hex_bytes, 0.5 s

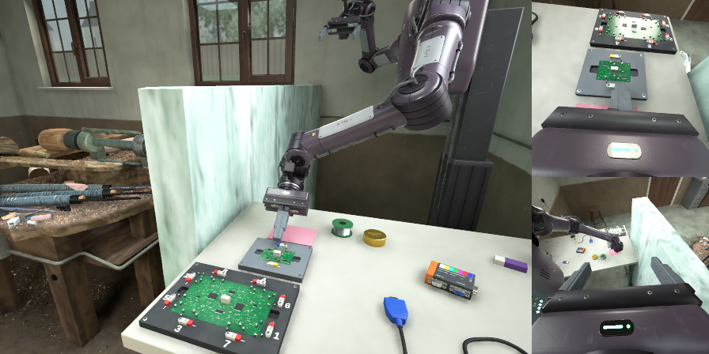R 258 -165 1119, -42 49 -76, -88 -2 48, 110. L 28 345 590, -26 59 -77, -95 0 33, 0. Camera 375, 0 32 95, 100 0 0

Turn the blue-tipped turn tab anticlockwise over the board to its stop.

8017FC7FF8008008000008487F688C800800800FFF
